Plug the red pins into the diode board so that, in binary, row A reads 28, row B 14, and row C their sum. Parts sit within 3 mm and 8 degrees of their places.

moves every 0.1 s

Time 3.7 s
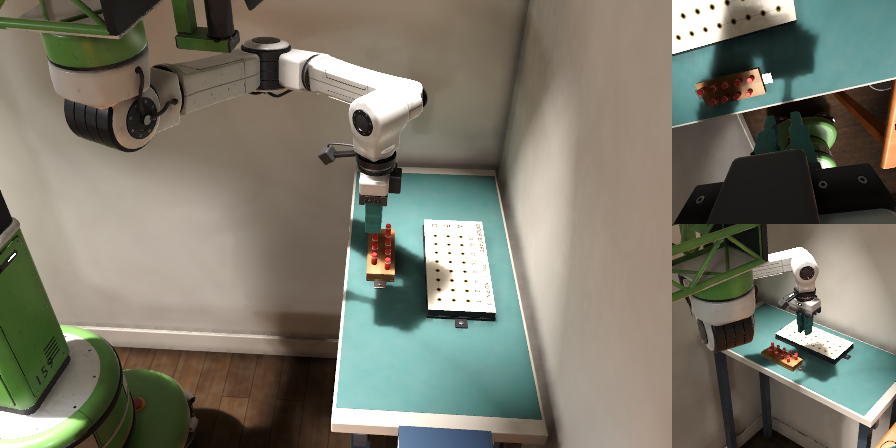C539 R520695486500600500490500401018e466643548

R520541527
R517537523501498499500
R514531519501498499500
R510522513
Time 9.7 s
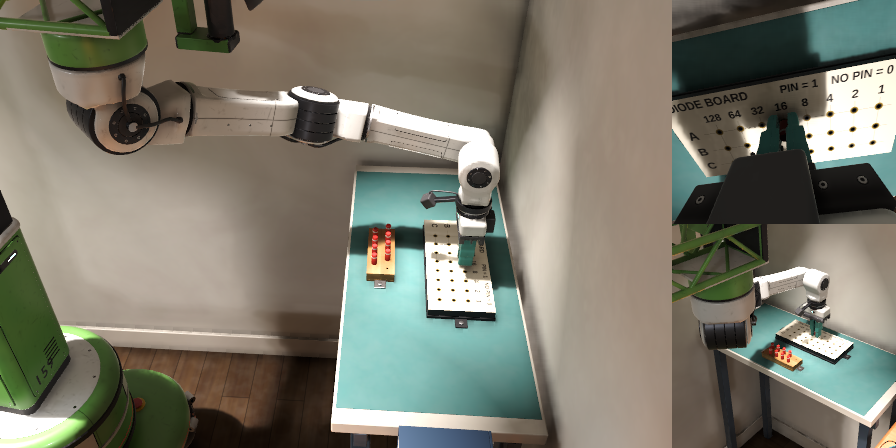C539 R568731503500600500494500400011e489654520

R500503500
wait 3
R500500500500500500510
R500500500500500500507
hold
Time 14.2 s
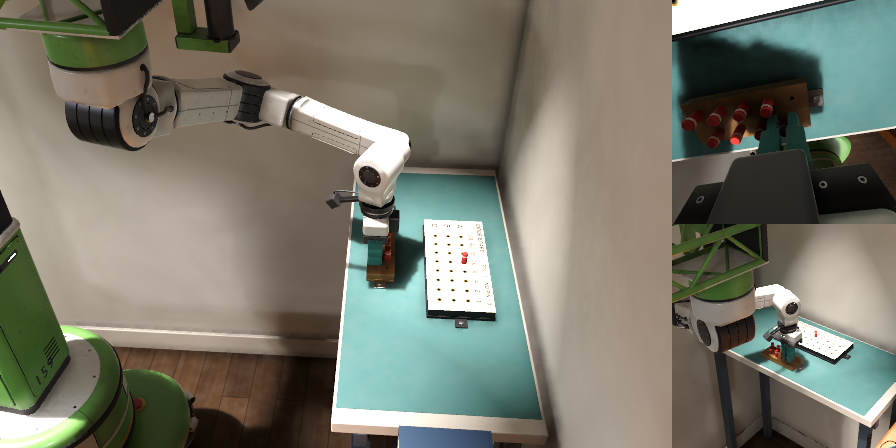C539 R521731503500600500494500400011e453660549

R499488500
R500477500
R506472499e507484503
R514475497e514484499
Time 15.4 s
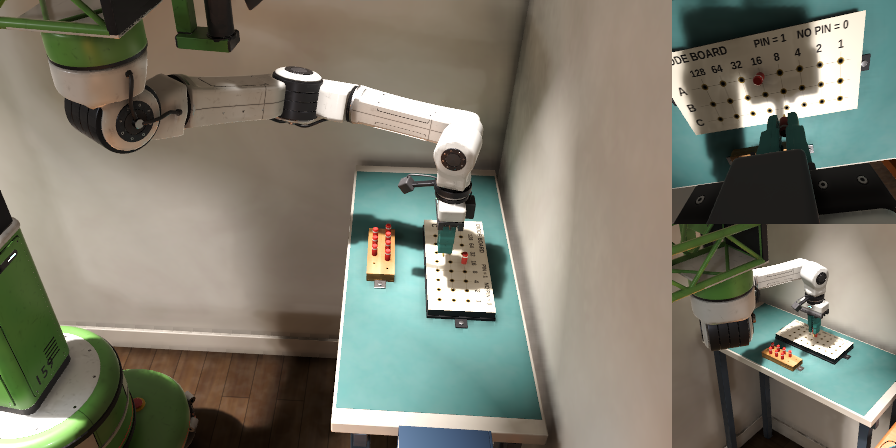C539 R558718497499600500494499400011e483650530

R532515495
R517520498
R506515500
hold
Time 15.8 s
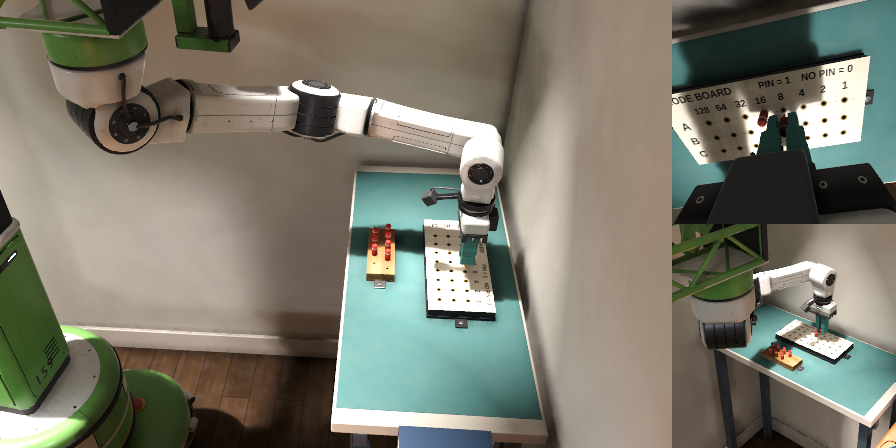C539 R567724496500600500494500400011e490652521

R500501500
hold
hold
R500502500
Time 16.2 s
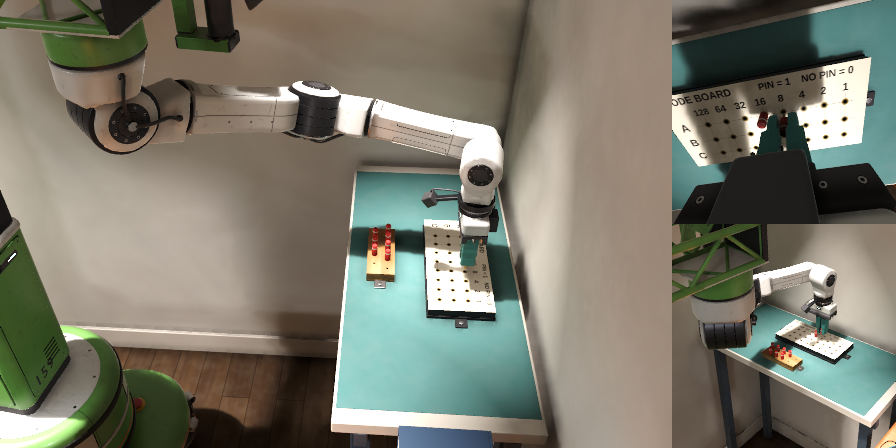C539 R567725496500600500494500400011e490652521

R500505500
R500506500
R500506500
R500506500
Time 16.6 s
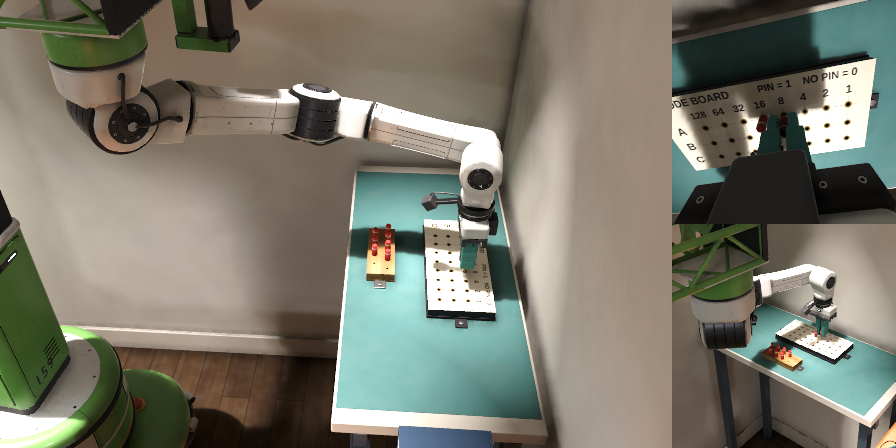C539 R567728496500600500494500400011e490653520

R500506500
R500507500
R500508500
R500506500
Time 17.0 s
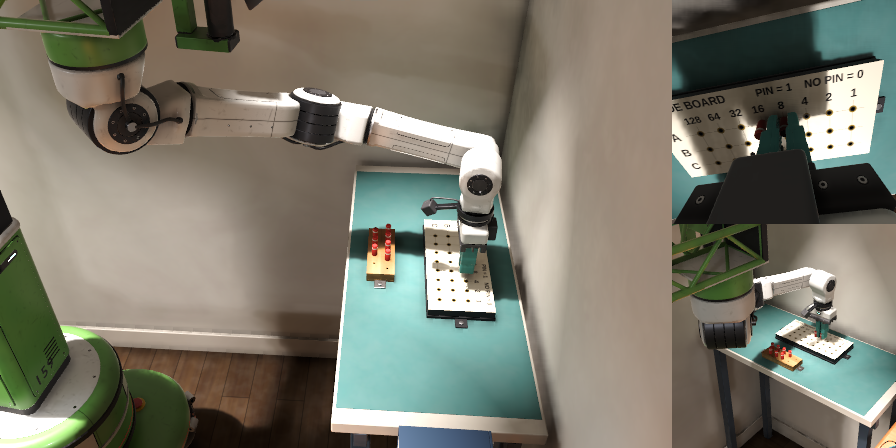C539 R568731496500600500494500400011e490655519

hold
hold
R499502500500500500510
R499502500500500500507
hold
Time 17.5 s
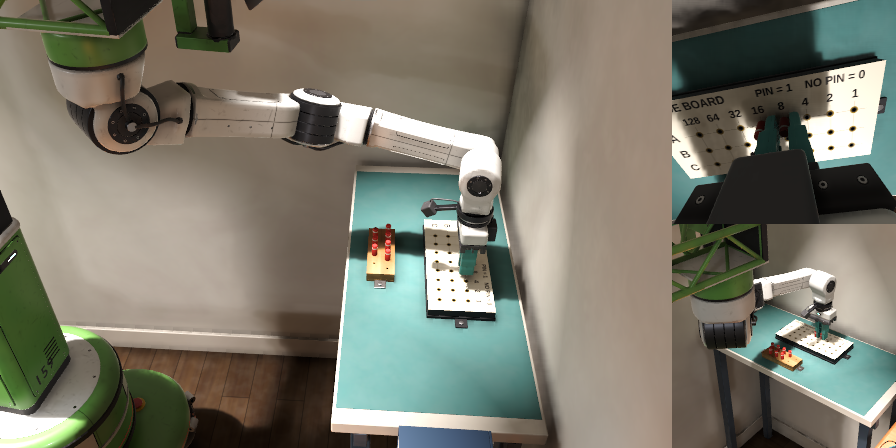C539 R567731496500600500494500400020e490655519

hold
hold
hold
hold
hold
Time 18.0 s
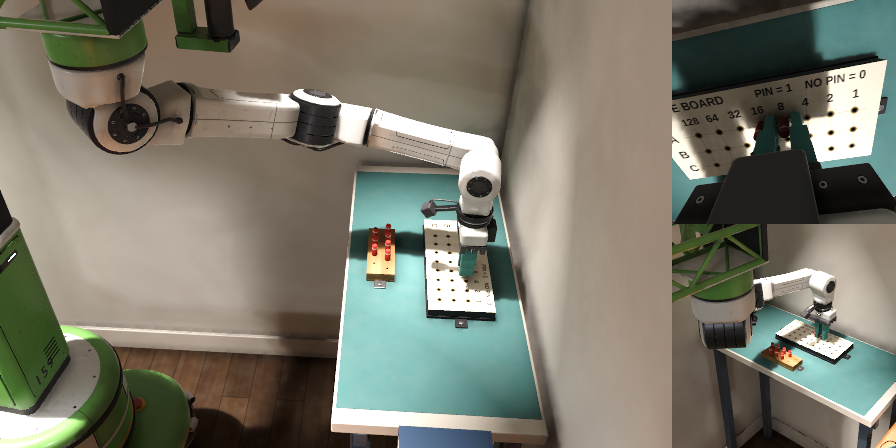C539 R567731496500600500494500400018e490655519

R500487500
R498476501
R488476504e491489520
R475484506e481494529
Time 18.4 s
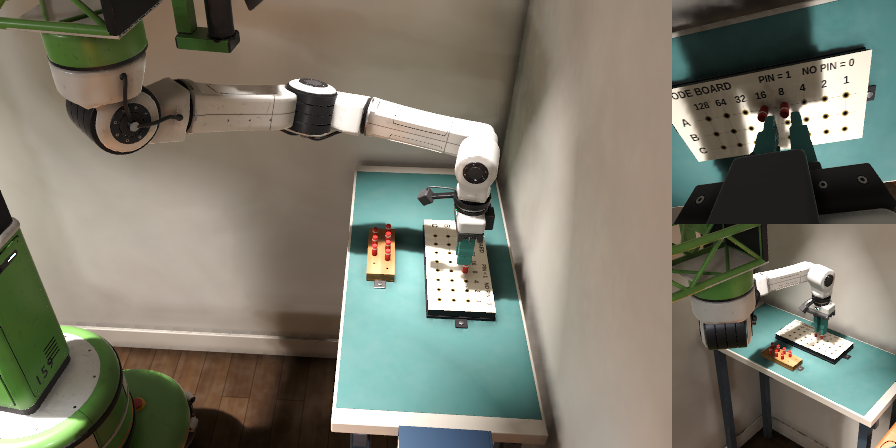C539 R565724497500600500494500400018e488652523

R462492510e472500535
R455496512e466504536
R452499513e462505535
R452500513e461505532
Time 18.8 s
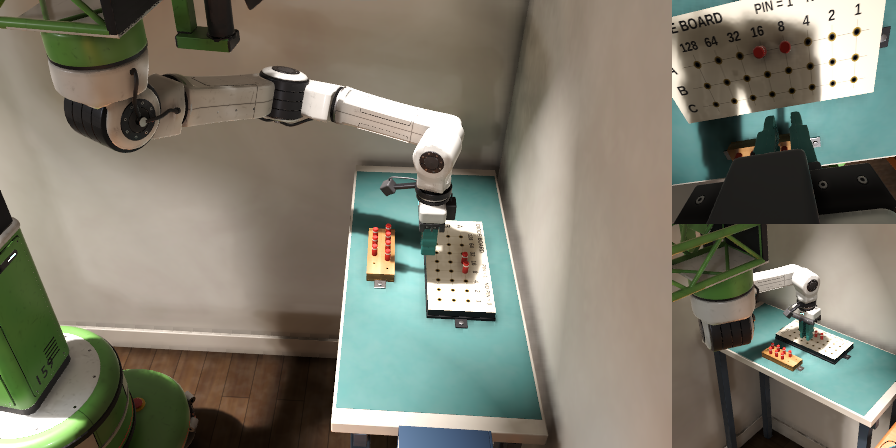C539 R545722502501600500494500400018e474653538

R453502512e463505527
R457503511
R468505508
R480507505
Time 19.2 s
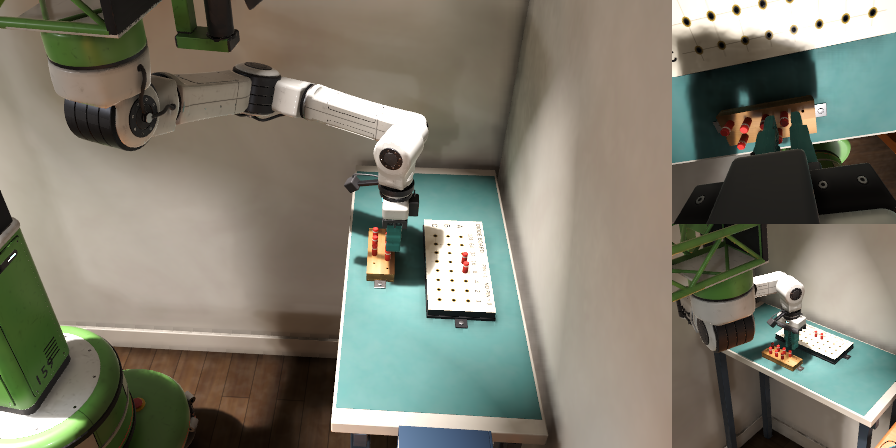C539 R529724506500600500494500400018e459655548

R491505502
R497502501
hold
hold
R500509500
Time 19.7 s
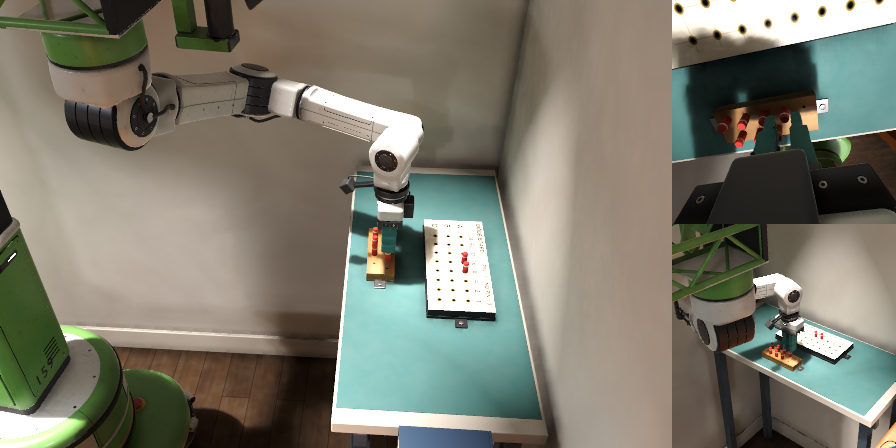C539 R528725506500600500494500400018e457656548

R500517500
R500517500
R500511500
R499506500
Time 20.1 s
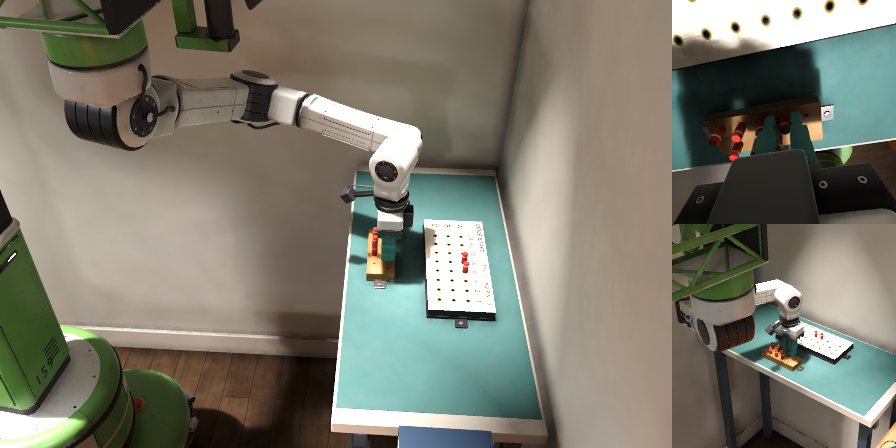C539 R528731506500600500494500400018e457659547

hold
R500499500
R500499500500500500482
hold
hold
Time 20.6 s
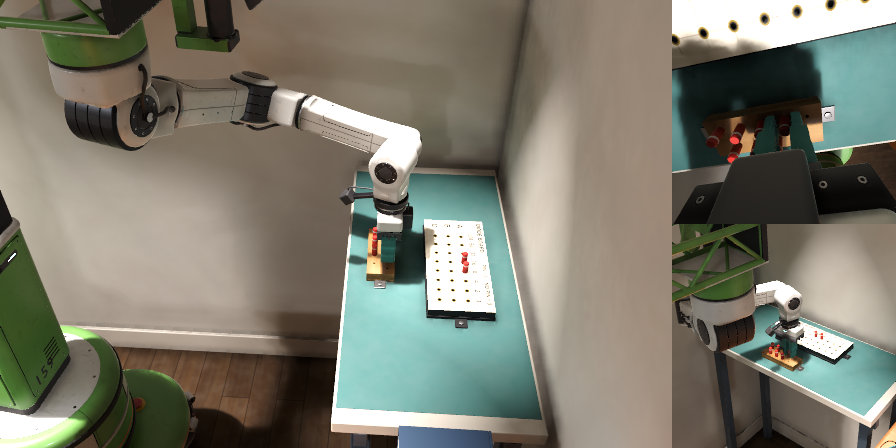C539 R528731506500600500494500400018e457660547

hold
hold
hold
hold
hold
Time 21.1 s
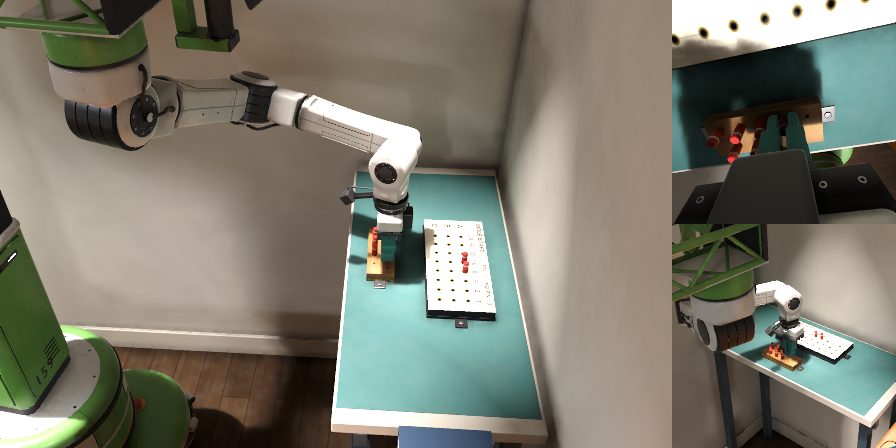C539 R528731506500600500494500400011e457660547

R500488500e502491503
R501476499
R505472497
R511475495
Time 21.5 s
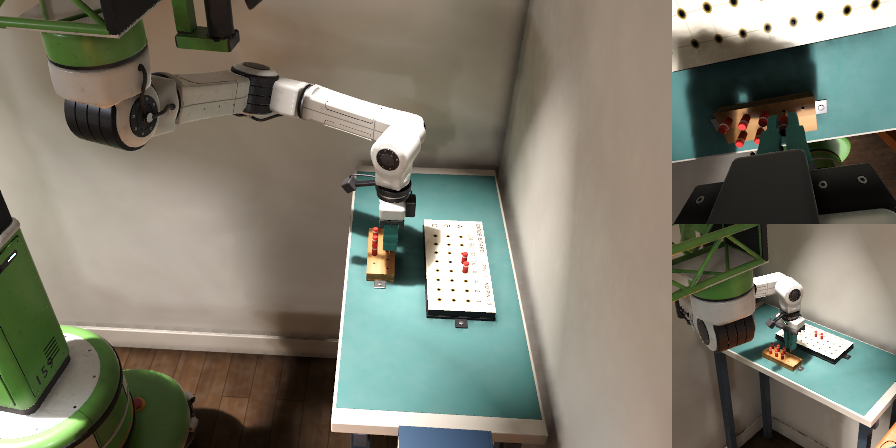C539 R529724506500600500494500400011e458655548

R523482489
R535490484
R540496481e537493476
R540498482
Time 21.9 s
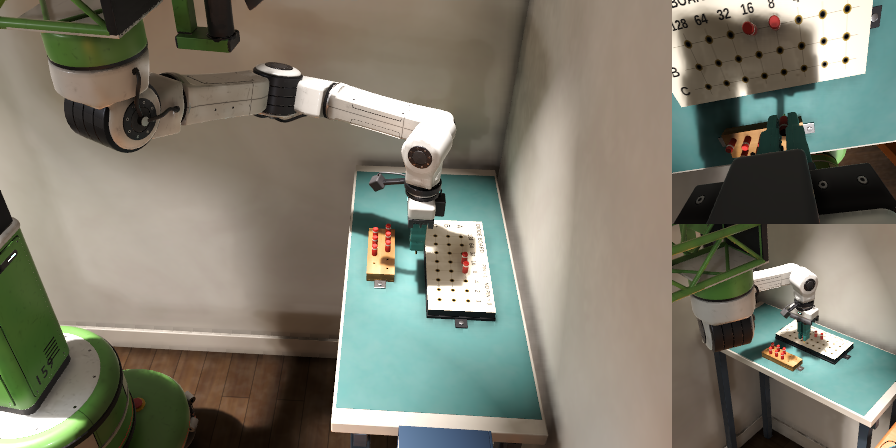C539 R544718499499600500494500400011e471652541

R541499482
R541501482
R540502482
R537506483
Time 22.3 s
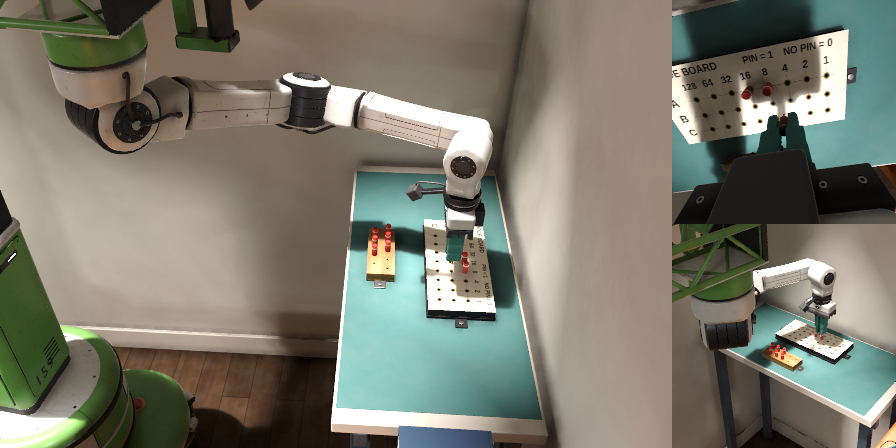C539 R561719492499600500494499400011e485651528

R526514488
R514520494e509504483
R505514499
R501505500
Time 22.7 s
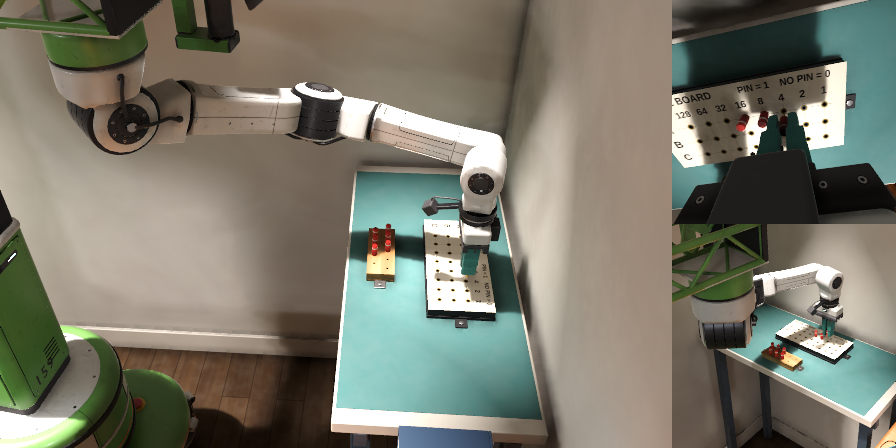C539 R567725489500600500494500400011e491652519

hold
hold
R500503500
R500505500
R500506500
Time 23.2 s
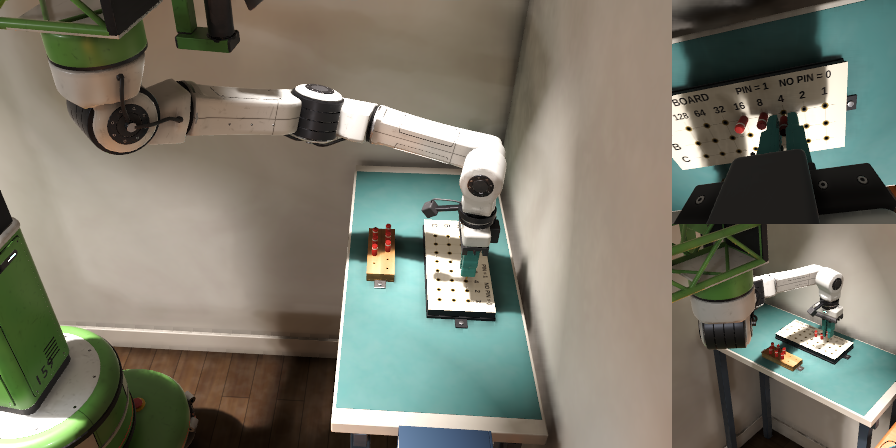C539 R567726489500600500494500400011e491653518

R500505500
R500506500
R500507500
R500508500
